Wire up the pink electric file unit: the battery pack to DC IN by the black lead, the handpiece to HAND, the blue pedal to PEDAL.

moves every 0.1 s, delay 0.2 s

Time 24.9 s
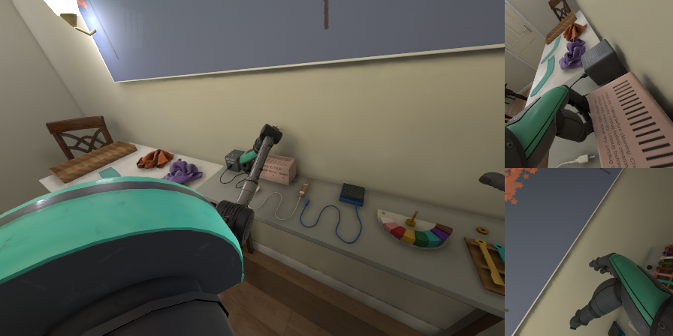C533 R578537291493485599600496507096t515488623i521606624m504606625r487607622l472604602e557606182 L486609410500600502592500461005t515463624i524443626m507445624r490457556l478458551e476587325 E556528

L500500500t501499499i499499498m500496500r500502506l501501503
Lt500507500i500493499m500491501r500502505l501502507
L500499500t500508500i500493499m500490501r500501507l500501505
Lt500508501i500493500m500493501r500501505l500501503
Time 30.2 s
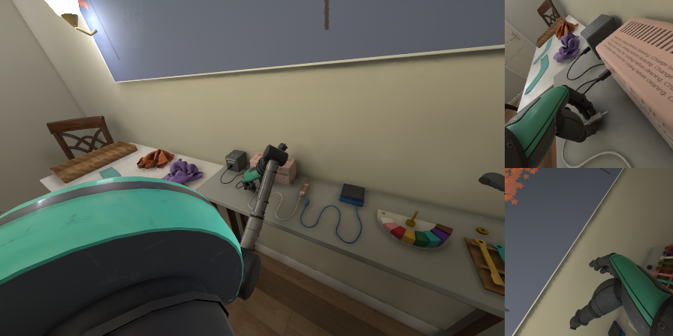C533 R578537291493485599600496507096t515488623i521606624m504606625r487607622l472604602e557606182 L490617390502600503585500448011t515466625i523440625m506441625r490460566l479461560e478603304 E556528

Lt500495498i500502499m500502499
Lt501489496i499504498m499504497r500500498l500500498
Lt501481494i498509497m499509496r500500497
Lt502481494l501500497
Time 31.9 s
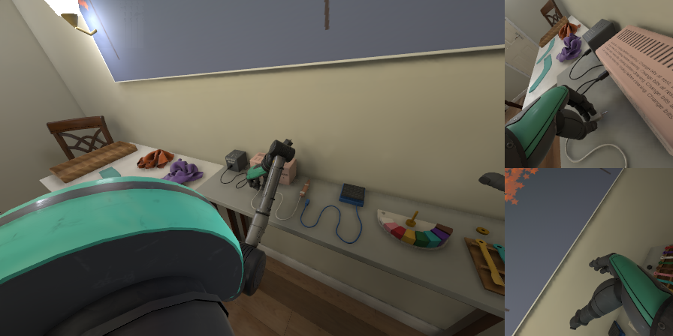C533 R578537291493485599600496507096t515488623i521606624m504606625r487607622l472604602e558606182 L498611387501600503588501452005t515464625i524442626m506445626r490459557l478459552e486600305 E556528

L524495498e526488499
L513497502
L505498503500499500500
hold
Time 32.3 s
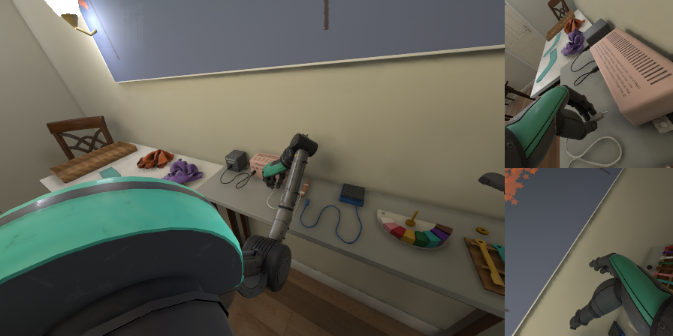C533 R578537291493485599600496507096t515488623i521606624m504606625r487607622l472604602e557606182 L510609385500600502591501458005t515464625i524442626m506445626r490457556l478459551e497596305 E556528

hold
L500500500
hold
L501500502500502500500t502477492i498511496m499511495
L503500505500504500500t502476491i498512496m499511494
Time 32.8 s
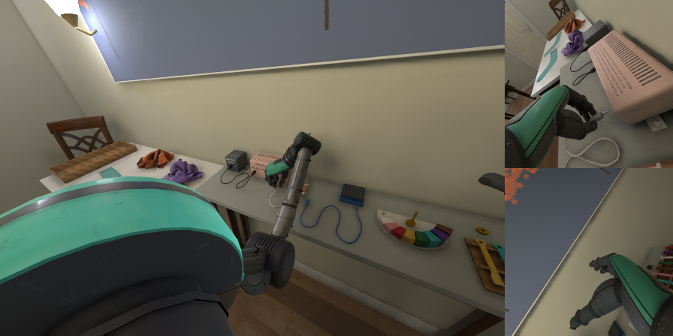C533 R578537291493485599600496507096t515488623i521606624m504606625r487607622l472604602e557606182 L511609385500600502591501458005t515464625i524442626m506445626r490457556l478459551e498595305 E556528

L506500507500505500500
L507500509500505500500
L506500508
L504499506
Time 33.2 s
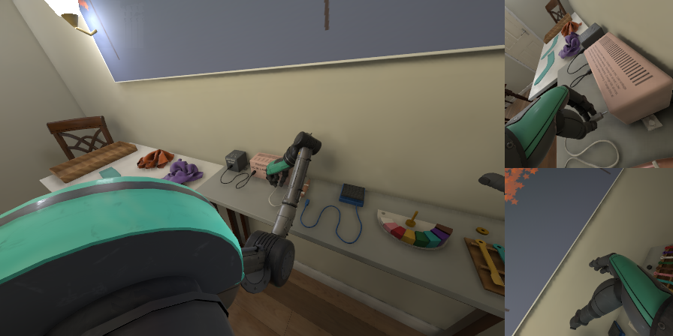C533 R578537291493485599600496507096t515488623i521606624m504606625r487607622l472604602e558606182 L513609388500600501588501453005t515463625i524442626m506445626r490457556l478459551e498594306 E556528

L503499505
L503500505
L505500506
L507499507
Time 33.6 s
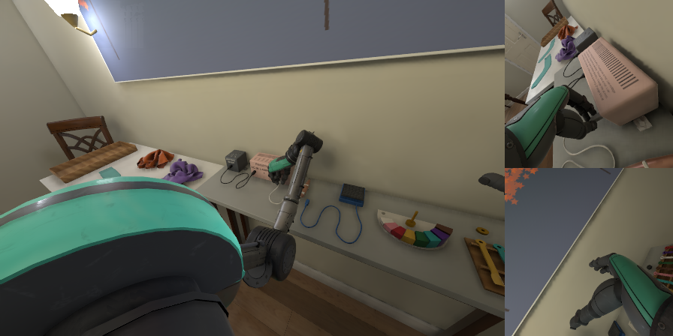C533 R578537291493485599600496507096t515488623i521606624m504606625r487607622l472604602e558606182 L515609390500600501588501452005t514463625i524442626m506445626r490457556l478459551e499592308 E556528

L509500508
L510500508
L510500508501501499500
L511500508
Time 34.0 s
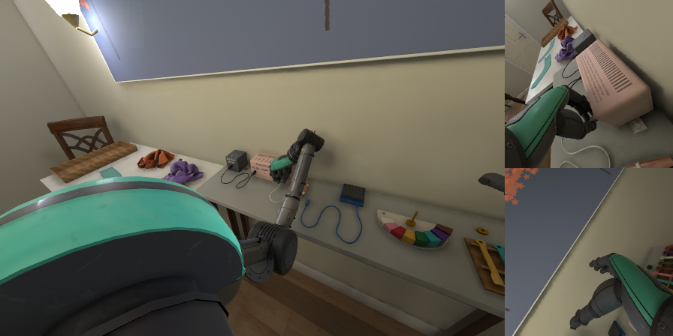C533 R578537291493485599600496507096t515488623i521606624m504606625r487607622l472604602e558606182 L517609393500600501588501453005t512463625i524441626m505444626r490457556l478459551e501590310 E556528

hold
L505500503
L502501502
L499501499
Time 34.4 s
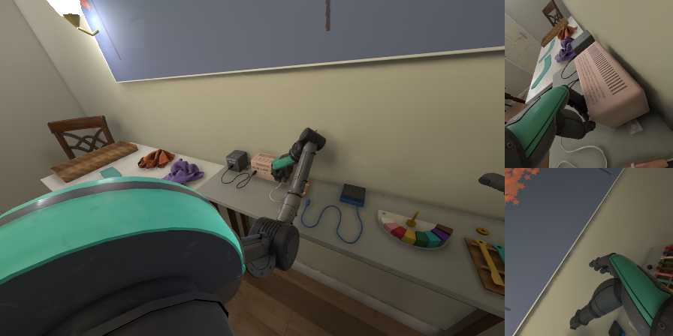C533 R578537291493485599600496507096t515488623i521606624m504606625r487607622l472604602e558606183 L518609394500600501588501453005t512461625i524440627m505443626r490457556l478459551e502589311 E556528

L497500498
L497500497
L498500497
hold
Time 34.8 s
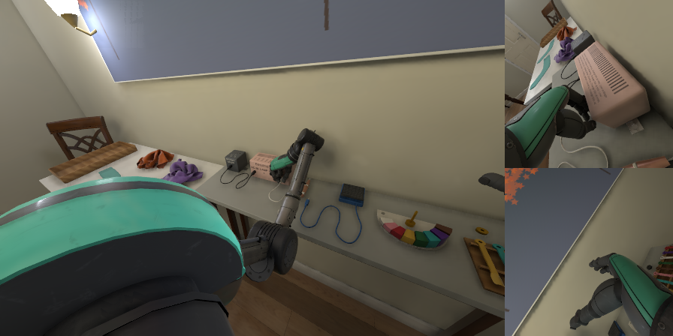C533 R578537291493485599600496507096t515488623i521606624m504606625r487607622l472604602e557606182 L516609392500600502588501452005t513462625i524441627m505444626r490457556l478459551e500591309 E556528

hold
hold
L500500499t503481492i498511495m500510495r500500501l500500501
L501500500t502493497i499504498m500502498r500503503l501502502
Lt501505499i499497499m500494499r500504506l501502505
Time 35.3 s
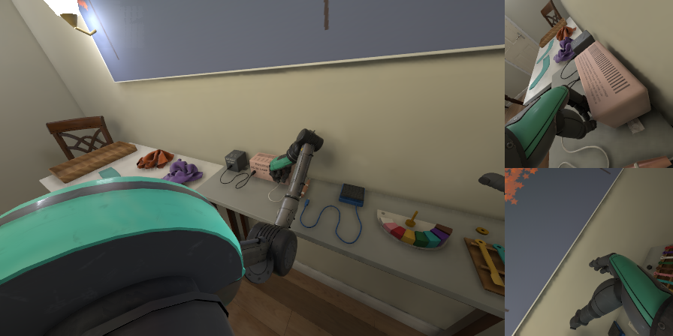C533 R578537291493485599600496507096t515488623i521606624m504606625r487607622l472604602e557606182 L516609392501600502588500452005t514462625i524441627m506444626r490457556l478459551e499591309 E556528

Lt501509500i499495500m500491500r500502505l501502507
L500499500t501509500i499495499m500491500r500500504
Lm500495500r500500502l500500504
Lt500502500m500499500r500500502
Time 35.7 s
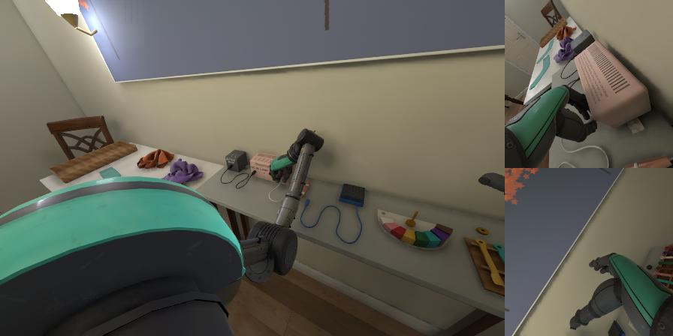C533 R578537291493485599600496507096t515488623i521606624m504606625r487607622l472604602e557606182 L516609392500600502588500452016t515468624i524437626m506437625r490460561l479461557e500591309 E556528

Lr500500502
L500497500r500500502
L499493499i500501500r500500502
L499488495
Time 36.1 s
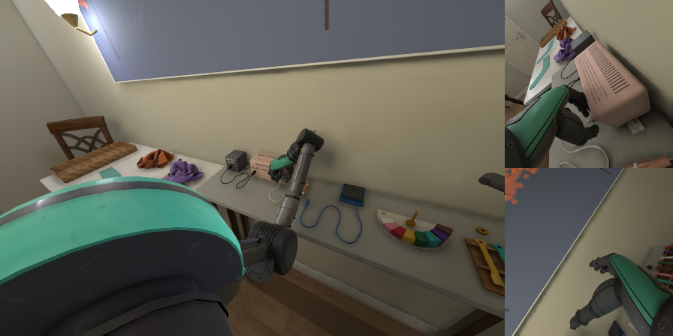C533 R578537291493485599600496507096t515488623i521606624m504606625r487607622l472604602e557606182 L516608392500600502588500452022t515472624i523435625m506435625r490460564l479461560e500591309 E556528

L501484490502500499500
L504485482506501497500
L509490473510501494500
L513497465513501492500
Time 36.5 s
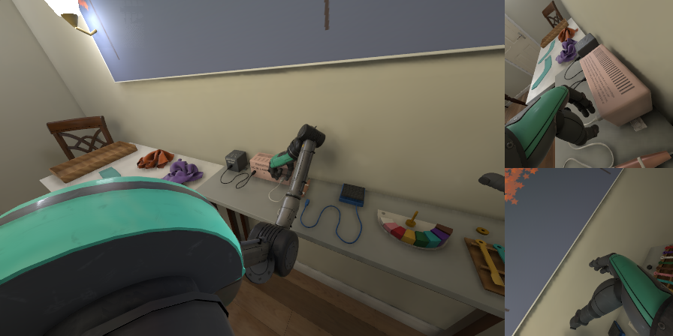C533 R578537291493485599600496507096t515488623i521606624m504606625r487607622l472604602e557606182 L517603389503600506587501451021t515472624i523436625m506435625r490460566l479461560e500592307 E556528

L515501461515501491500e484526464
L516503459515501491500e473525469
L516504458515501491500e469522472
L516503460515501491500e469518474
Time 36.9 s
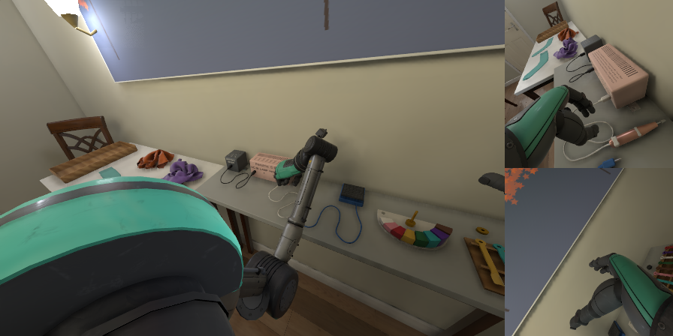C533 R578537291493485599600496507096t515488623i521606624m504606625r487607622l472604602e557606182 L524602374515595527587500450021t515472624i523436625m506435625r490460566l479461560e493603292 E556528

L516504461514501491500e470514477
L513503467512501492500e476510480
L509503477508501494500e484506484
L506502488505501497500
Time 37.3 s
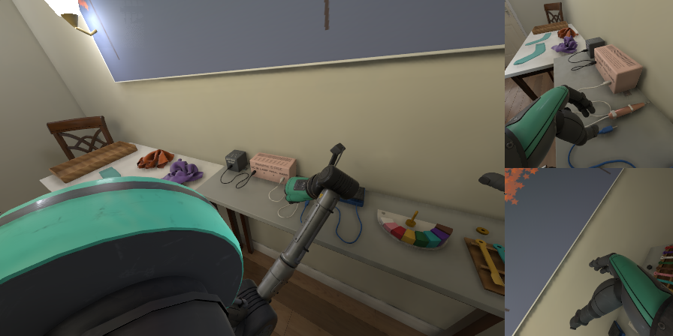C533 R578537291493485599600496507096t515488623i521606624m504606625r487607622l472604602e558606182 L530603358527585546586500449021t515472624i523436625m506435625r490460566l479461560e481609282 E556528

L503501496
L501501499500500500500
L500500500
hold
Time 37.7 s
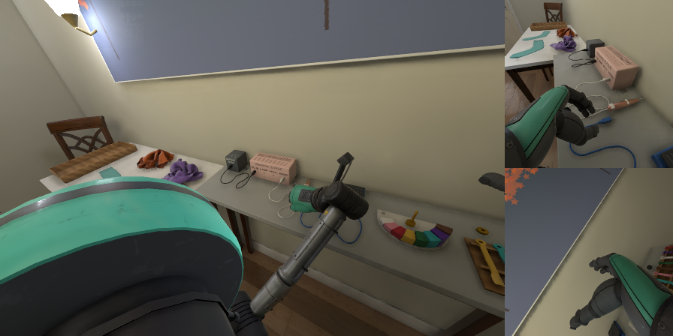C533 R578537291493485599600496507096t515488623i521606624m504606625r487607622l472604602e558606182 L532603355529582549586500448021t515472624i523436625m506435625r490460566l479461560e479610279 E556528

L500500501498500501500
L501502504495499503500
L502504508491499505500
L503505512488499507500
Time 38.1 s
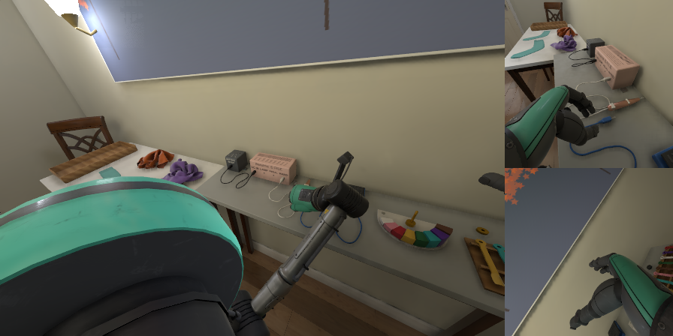C533 R578537291493485599600496507096t515488623i521606624m504606625r487607622l472604602e558606182 L532604355528583548586500449021t515472624i523436625m506435625r490460566l479461560e480610279 E556528

L504506514486498508500
L504506514485498509500e532487512
L504506514484498509500e537484504
L504506513484498509500e538481502
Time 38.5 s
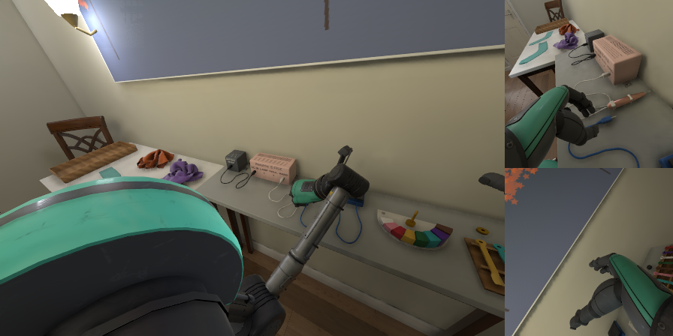C533 R578537291493485599600496507096t515488623i521606624m504606625r487607622l472604602e558606182 L533607361517594529587500451021t515472624i523436625m506435625r490460566l479461560e492605286 E556528

L503506512487499508500e531481504
L502505510490499506500e522485504
L501503506494499504500e514490504
L501501502
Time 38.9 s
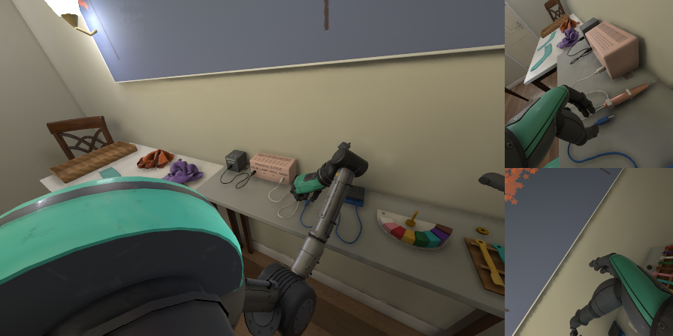C533 R578537291493485599600496507096t515488623i521606624m504606625r487607622l472604602e557606182 L534610365505599510588500453021t515472624i523436625m506435625r490460566l479461560e505598288 E556528

hold
hold
hold
hold
L500503500t500498500i500501500m500502500
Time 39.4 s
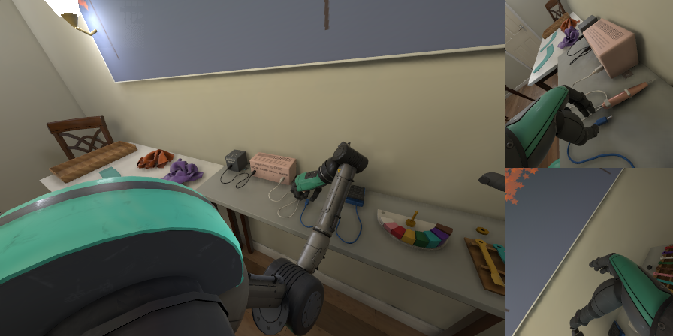C533 R578537291493485599600496507096t515488623i521606624m504606625r487607622l472604602e558606182 L534610365504600508588500453021t515472624i523436625m506435625r490460566l479461560e507597288 E556528

L500507500500501500500t500496499e494503502
L500512500t500498500e490506504
L500514500499501499500t500496499m500501499e489506504
L500513500t500492498i500503499m500504498r500499498l500500498e491505503
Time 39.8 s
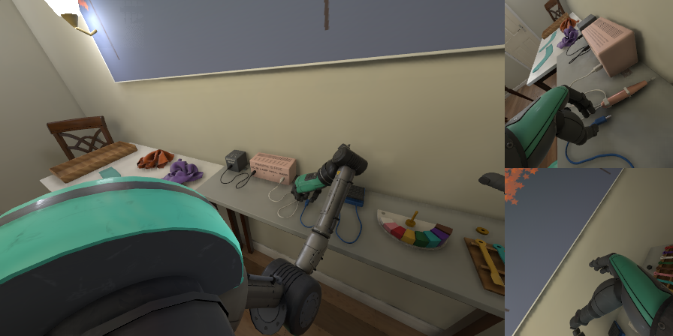C533 R578537291493485599600496507096t515488623i521606624m504606625r487607622l472604602e557606182 L534613365504600508588501452017t515469624i523437625m506437625r490460566l479461560e504598289 E556528

L500508500t500499500i500499500m500501500r500500501l501500500e494503502
L499504499t500497499i500502500m500502500r500500499l500500499e496502501
Lt500505501i500499501m500498501r500500501l500500501
L500500500t500504501
